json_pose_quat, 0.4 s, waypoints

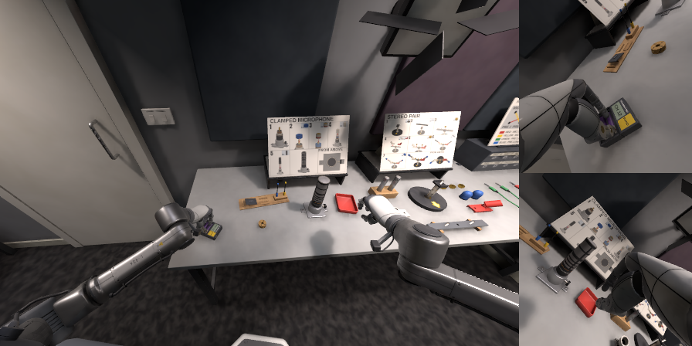R 562 -329 182, 48 -8 -87, 86 23 45, 7, tips 16 34 135, 17 66 135, 6 47 81, -11 44 72. L 530 279 34, 1 1 -100, -96 28 0, 8, tips 16 -33 135, 17 -67 136, 7 -47 80, -11 -44 71. Base. Camera 135 7 708, 75 8 -65, 11 -99 0
{"right": {"position": [0.562, -0.329, 0.182], "rotation": [0.219, 0.607, 0.754, 0.120], "gripper": 0.007, "thumb": [0.016, 0.034, 0.135], "index": [0.017, 0.066, 0.135], "middle": [0.006, 0.047, 0.081], "ring": [-0.011, 0.044, 0.072]}, "left": {"position": [0.530, 0.279, 0.034], "rotation": [0.005, -0.599, 0.800, 0.002], "gripper": 0.008, "thumb": [0.016, -0.033, 0.135], "index": [0.017, -0.067, 0.136], "middle": [0.007, -0.047, 0.080], "ring": [-0.011, -0.044, 0.071]}, "base": [0.000, 0.000, 0.000]}

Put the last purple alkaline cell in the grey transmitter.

{"right": {"position": [0.563, -0.329, 0.181], "rotation": [0.220, 0.607, 0.755, 0.119], "index": [0.016, 0.067, 0.135], "middle": [0.006, 0.047, 0.080], "ring": [-0.011, 0.044, 0.071]}, "left": {"position": [0.530, 0.280, 0.034], "rotation": [0.001, -0.602, 0.798, 0.000], "gripper": 0.020, "thumb": [0.015, -0.024, 0.135], "index": [0.017, -0.078, 0.136], "middle": [0.007, -0.048, 0.080]}, "base": [0.001, 0.000, 0.000]}
